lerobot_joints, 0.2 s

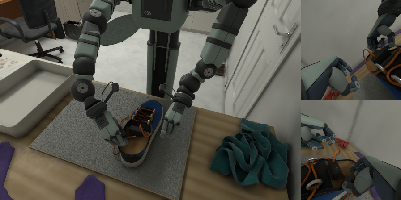R joints 81 -3 71 24 19 -35 -63, 665 69 93, -18 49 -86, 81 56 15, 7, tips 14 25 90, 15 53 91, 6 36 62, -8 34 55. L joints 115 18 9 101 -22 50 -31, 632 182 115, 54 -17 -83, -84 0 -54, 7, tips 15 -25 91, 15 -54 92, 5 -36 62, -8 -34 55. Torso joints 741. Base. Camera 939 224 582, -68 -19 -71, -30 95 3
{"right_j1.pos": 81.1, "right_j2.pos": -2.8, "right_j3.pos": 71.1, "right_j4.pos": 23.8, "right_j5.pos": 19.5, "right_j6.pos": -35.2, "right_j7.pos": -62.7, "right_grip.pos": 9, "right_thumb_x.pos": 14.2, "right_thumb_y.pos": 25.3, "right_thumb_z.pos": 90.2, "right_index_x.pos": 14.9, "right_index_y.pos": 53.4, "right_index_z.pos": 91.5, "right_middle_x.pos": 5.7, "right_middle_y.pos": 36.3, "right_middle_z.pos": 62.0, "right_ring_x.pos": -8.2, "right_ring_y.pos": 34.0, "right_ring_z.pos": 55.1, "left_j1.pos": 114.5, "left_j2.pos": 18.3, "left_j3.pos": 9.2, "left_j4.pos": 100.9, "left_j5.pos": -21.7, "left_j6.pos": 49.7, "left_j7.pos": -30.5, "left_grip.pos": 9, "left_thumb_x.pos": 14.8, "left_thumb_y.pos": -25.2, "left_thumb_z.pos": 90.6, "left_index_x.pos": 14.6, "left_index_y.pos": -53.5, "left_index_z.pos": 91.8, "left_middle_x.pos": 5.4, "left_middle_y.pos": -36.4, "left_middle_z.pos": 62.1, "left_ring_x.pos": -8.1, "left_ring_y.pos": -33.7, "left_ring_z.pos": 55.2, "t1.pos": 741.4, "forward.pos": 0.0, "left.pos": 0.0, "turn_left.pos": 0.0}

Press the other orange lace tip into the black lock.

{"right_j1.pos": 81.0, "right_j2.pos": 1.3, "right_j3.pos": 75.6, "right_j4.pos": 32.0, "right_j5.pos": 21.7, "right_j6.pos": -27.5, "right_j7.pos": -62.7, "right_grip.pos": 9, "right_thumb_x.pos": 14.3, "right_thumb_y.pos": 25.4, "right_thumb_z.pos": 90.2, "right_index_x.pos": 14.8, "right_index_y.pos": 52.6, "right_index_z.pos": 91.4, "right_middle_x.pos": 5.7, "right_middle_y.pos": 36.3, "right_middle_z.pos": 62.1, "right_ring_x.pos": -8.2, "right_ring_y.pos": 34.0, "right_ring_z.pos": 54.8, "left_j1.pos": 114.5, "left_j2.pos": 18.2, "left_j3.pos": 9.3, "left_j4.pos": 100.9, "left_j5.pos": -21.6, "left_j6.pos": 49.7, "left_j7.pos": -30.5, "left_grip.pos": 9, "left_thumb_x.pos": 14.7, "left_thumb_y.pos": -25.1, "left_thumb_z.pos": 90.6, "left_index_x.pos": 15.4, "left_index_y.pos": -53.9, "left_index_z.pos": 91.7, "left_middle_x.pos": 5.4, "left_middle_y.pos": -36.4, "left_middle_z.pos": 62.3, "left_ring_x.pos": -8.1, "left_ring_y.pos": -33.7, "left_ring_z.pos": 54.9, "t1.pos": 741.4, "forward.pos": 0.1, "left.pos": 0.0, "turn_left.pos": 0.0}
